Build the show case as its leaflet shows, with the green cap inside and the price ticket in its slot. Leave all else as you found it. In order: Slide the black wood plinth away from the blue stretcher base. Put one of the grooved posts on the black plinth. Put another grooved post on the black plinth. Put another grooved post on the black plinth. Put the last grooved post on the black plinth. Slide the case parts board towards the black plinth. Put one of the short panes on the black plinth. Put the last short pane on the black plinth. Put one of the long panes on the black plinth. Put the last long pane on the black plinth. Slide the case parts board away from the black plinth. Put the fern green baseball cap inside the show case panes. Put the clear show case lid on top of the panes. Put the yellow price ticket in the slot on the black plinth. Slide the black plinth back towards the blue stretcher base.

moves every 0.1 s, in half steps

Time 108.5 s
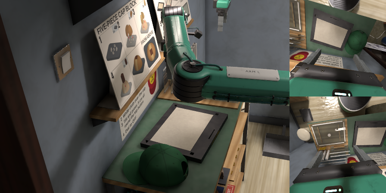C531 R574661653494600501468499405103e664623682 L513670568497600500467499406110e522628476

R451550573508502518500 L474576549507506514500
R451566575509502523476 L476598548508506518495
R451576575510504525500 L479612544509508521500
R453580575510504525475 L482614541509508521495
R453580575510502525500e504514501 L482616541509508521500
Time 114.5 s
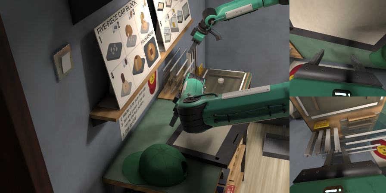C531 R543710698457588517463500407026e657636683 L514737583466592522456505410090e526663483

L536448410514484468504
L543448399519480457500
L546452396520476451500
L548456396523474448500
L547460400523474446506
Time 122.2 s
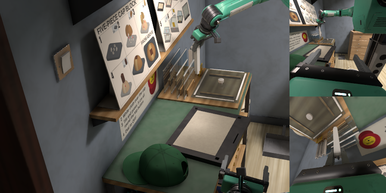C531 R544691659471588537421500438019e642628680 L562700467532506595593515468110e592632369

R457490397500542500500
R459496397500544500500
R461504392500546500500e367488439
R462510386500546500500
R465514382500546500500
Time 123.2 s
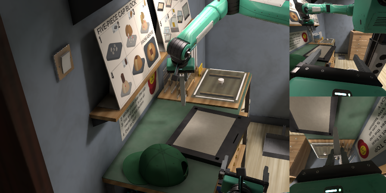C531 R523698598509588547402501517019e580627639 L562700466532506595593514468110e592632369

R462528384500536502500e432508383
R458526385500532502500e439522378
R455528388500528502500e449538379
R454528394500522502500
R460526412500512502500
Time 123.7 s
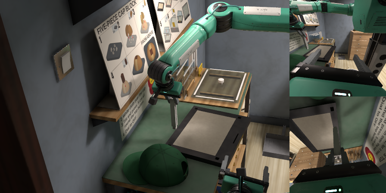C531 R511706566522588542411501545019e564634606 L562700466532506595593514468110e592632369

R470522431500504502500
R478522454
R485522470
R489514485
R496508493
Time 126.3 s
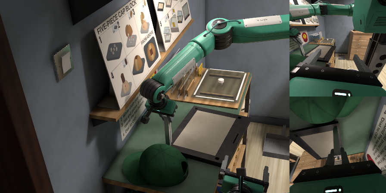C531 R505716554522588542412500547019e562642590 L562700466532506595593515468110e592632369

R503510503
R503510503
R504508501
R504508501
R504506501
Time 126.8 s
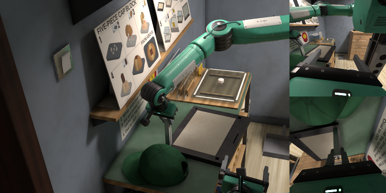C531 R506720554522588542412499547019e562644590 L562700466532506595593515468110e592632369

R504504501
hold
hold
R502498500
hold
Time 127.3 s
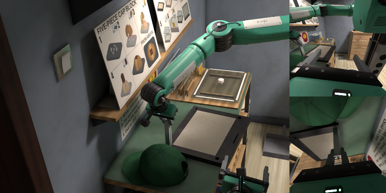C531 R505720554522588542412500548019e562645590 L562700466532506595593514468110e592632369

hold
hold
R503498503500500502514
hold
R503498503500500500500
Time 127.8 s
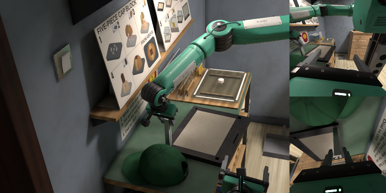C531 R506720554522588542412499547033e562644590 L562700466532506595593515468110e592632369

hold
hold
hold
hold
hold
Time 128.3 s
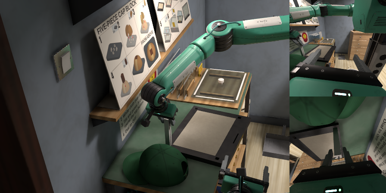C531 R506720554522588542412499547033e562644590 L562700466532506595593515468110e592632369

hold
hold
hold
R501482496500500500497
R499466494
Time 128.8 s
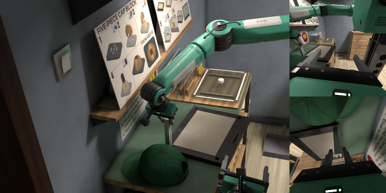C531 R505718554522588542412499547030e562644590 L562700466532506595593514468110e592632369

R499456496
R504456501
R514462520498502500500
R525470543496506501500
R536478564493510504500
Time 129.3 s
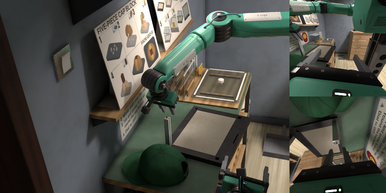C531 R508708559522589539413499550030e562637597 L562700466532505595593514468110e592632369

R543482578490514506500
R550486592485520509500
R553488603483524512500
R554490608482528514500
R554494606482530514500
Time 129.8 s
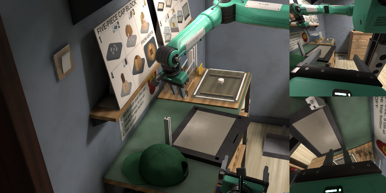C531 R521705585519596522426499567030e575633633 L562700467532506595593515468110e592632369

R549496603482530516500
R544498599481530518500
R542500597483532520500
R542500597485534521500
R540500598486532523500e608506580
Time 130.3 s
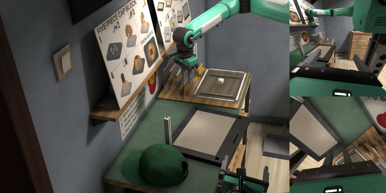C531 R532705611504600503449500586030e601634662 L562700466532506595594515468110e592632369

R537502600486532523496e612504571
R535502603488534526500
R536502606489536526500
R537500610491536529500
R536498616492536531500
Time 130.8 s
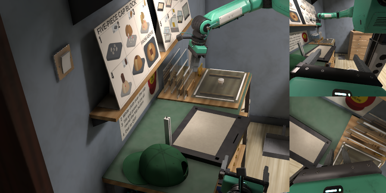C531 R540706640478597495479500598026e634637679 L562700467532506595593515468110e592632369

R535498620496536532500
R534500622499538531500e612506515
R532500623499536529500e601500508
R531498625501534529500
R531498625504532528500
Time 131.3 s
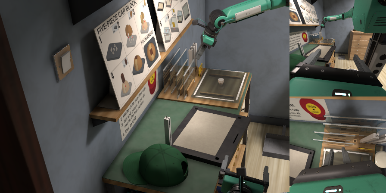C531 R548706673452587506512500599026e664640683 L562700467532506595593514468110e592632369

R529500624506530526500
R527502626506528524500
R525504625505526520500
R523506625506522516500
R521508618505516514500
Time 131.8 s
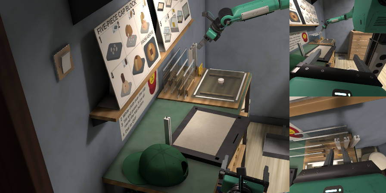C531 R554707707440576522535500594026e677641682 L562700467532506595593515468110e592632369

R515510598504508507500
R510512579503504503500
R501512556
R499512539e481498504
R499506522
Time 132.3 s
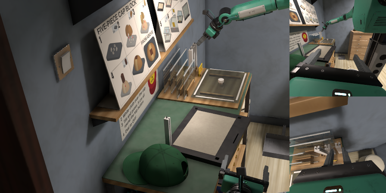C531 R555711725438575525537500593026e674642682 L562700467532506595593515468110e592632369

R499502512
hold
hold
hold
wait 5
R501498496
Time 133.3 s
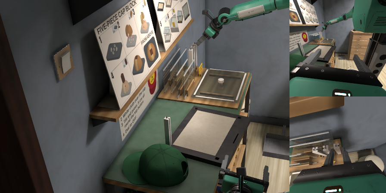C531 R555712726438575525537500593026e673642682 L562700467532506595593515468110e592632369

hold
hold
hold
R494506501
R485514501
R481522504
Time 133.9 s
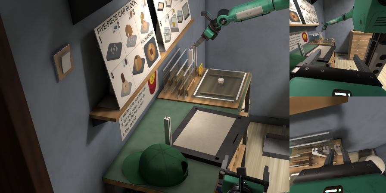C531 R553714726438575525537500593026e671642682 L562700467532506595593515468110e592632369

R480522505
R482520506
R486516505
R493510504
R496504501
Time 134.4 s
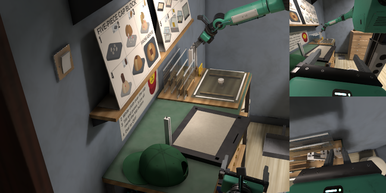C531 R549719727439575525537500593026e665644683 L562700467532506595593515468110e592632369

hold
hold
R502498500500498500473
hold
hold
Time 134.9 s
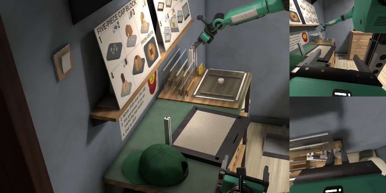C531 R548719727438575525537500593019e664645683 L562700467532506595593515468110e592632369

hold
hold
hold
R500484498
R503468497
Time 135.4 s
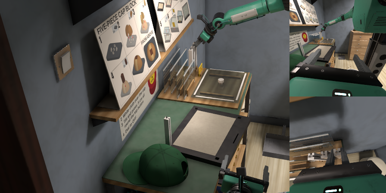C531 R548717727438575525537500593019e664644683 L562700467532506595593514468110e592632369

R509456496
R514450493500498502500
R525444483500492500500
R534440471500486500500
R537446451500482500500
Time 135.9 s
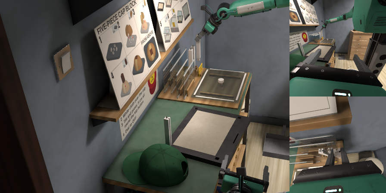C531 R554704723437575520530499595019e673641682 L562700467532506595593515468110e592632369

R535456430500478500500
R531466405500472500500
R528478383498464500500
R523488370498458500500
R521494365498454500500
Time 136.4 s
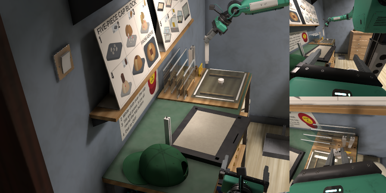C531 R562697694434575500500499600019e688639679 L562700467532506595593515468110e592632369

R519500363500452500500
R520504361498450500500
R521504363498448500500
R525504362498448500500
R529504363498448500500
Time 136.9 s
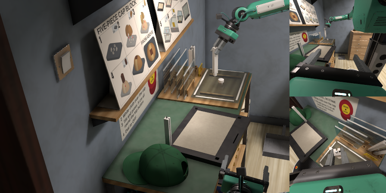C531 R568698658441575471456500590019e692639678 L562700467532506595593515468110e592632369

R531504364498450500500
R533508366498452500500
R535512366498454500500
R534516368500456500500
R536522371500460500500
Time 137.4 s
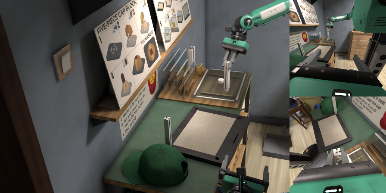C531 R577701623458575449423500563019e688640679 L562700467532506595593515468110e592632369

R535526375498464500500e450506512 Le502502500
R532530378498470500500e439508514
R526530395500480500500e441510512
R520530416500490500500e449514508
R514526442
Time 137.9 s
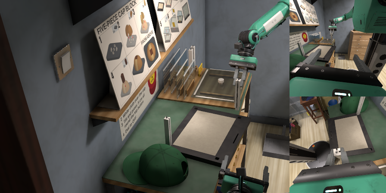C531 R584709595469575441412500547019e673643682 L562700467532506595593515468110e593632369

R511524462
R507518479
R505510489
hold
hold
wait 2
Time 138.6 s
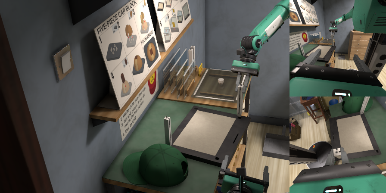C531 R585713591469575441412501547019e669645682 L562700467532506595593515468110e593632369

hold
hold
hold
R502500500
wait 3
R504500501
R504504499
R503508497
R502508499
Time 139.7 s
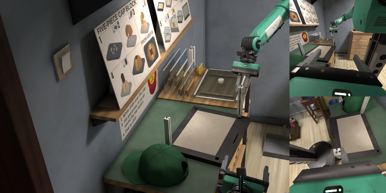C531 R585714591469575441412501547019e669645682 L562700467532506595593515468110e593632369

R502508500
R502508500
R502508499
R504510501
R504510501
